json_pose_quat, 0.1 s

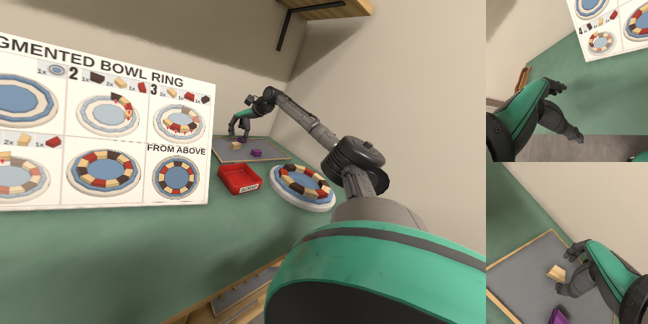R 588 -613 68, -1 0 -100, 100 -9 -1, 56, tips 15 11 124, 24 82 126, 6 82 125, -10 40 66, -21 39 59. L 433 148 124, 0 0 -100, -100 0 0, 96, tips 15 12 123, 21 -106 124, 4 -106 125, -13 -107 122, -28 -104 102. Base. Head -52 18. Camera 201 -74 313, 45 -75 -48, -75 -61 25
{"right": {"position": [0.588, -0.613, 0.068], "rotation": [0.003, -0.739, -0.674, 0.002], "gripper": 0.056, "thumb": [0.015, 0.011, 0.124], "index": [0.024, 0.082, 0.126], "middle": [0.006, 0.082, 0.125], "ring": [-0.010, 0.040, 0.066], "little": [-0.021, 0.039, 0.059]}, "left": {"position": [0.433, 0.148, 0.124], "rotation": [0.001, -0.708, 0.706, -0.002], "gripper": 0.096, "thumb": [0.015, 0.012, 0.123], "index": [0.021, -0.106, 0.124], "middle": [0.004, -0.106, 0.125], "ring": [-0.013, -0.107, 0.122], "little": [-0.028, -0.104, 0.102]}, "base": [0.000, 0.000, 0.000], "head": [-0.913, 0.316]}

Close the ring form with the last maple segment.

{"right": {"position": [0.589, -0.613, 0.067], "rotation": [0.000, -0.739, -0.673, 0.001], "gripper": 0.055, "index": [0.024, 0.082, 0.125]}}
